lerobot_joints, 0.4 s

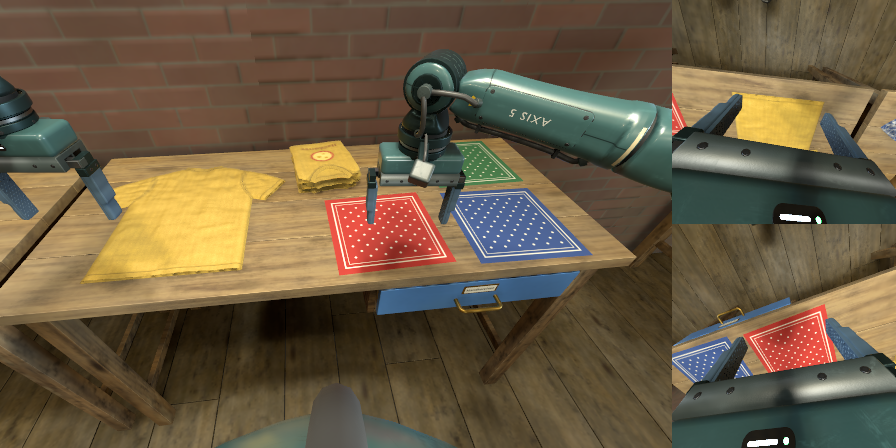R joints 92 30 -84 90 -89 96 -120, 494 -117 1019, 0 0 -100, 0 100 0, 110. L joints 118 67 -107 99 102 -97 31, 439 374 1076, 0 0 -100, 0 100 0, 110. Torso joints 408. Base. Head 0 42. Camera 113 0 1343, 74 0 -67, 0 -100 0
{"right_j1.pos": 91.7, "right_j2.pos": 29.9, "right_j3.pos": -84.5, "right_j4.pos": 89.9, "right_j5.pos": -88.5, "right_j6.pos": 96.4, "right_j7.pos": -119.8, "right_grip.pos": 100, "left_j1.pos": 117.7, "left_j2.pos": 67.4, "left_j3.pos": -106.6, "left_j4.pos": 98.7, "left_j5.pos": 101.7, "left_j6.pos": -97.4, "left_j7.pos": 30.6, "left_grip.pos": 100, "t1.pos": 408.1, "forward.pos": 0.0, "left.pos": 0.0, "turn_left.pos": 0.0, "pan.pos": 0.1, "tilt.pos": 42.0}

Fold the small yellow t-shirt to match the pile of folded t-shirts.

{"right_j1.pos": 91.7, "right_j2.pos": 29.9, "right_j3.pos": -84.5, "right_j4.pos": 89.9, "right_j5.pos": -88.5, "right_j6.pos": 96.4, "right_j7.pos": -119.8, "right_grip.pos": 100, "left_j1.pos": 117.7, "left_j2.pos": 67.4, "left_j3.pos": -106.6, "left_j4.pos": 98.7, "left_j5.pos": 101.7, "left_j6.pos": -97.4, "left_j7.pos": 30.6, "left_grip.pos": 100, "t1.pos": 408.1, "forward.pos": 24.5, "left.pos": 65.2, "turn_left.pos": 1.8, "pan.pos": 0.1, "tilt.pos": 42.2}
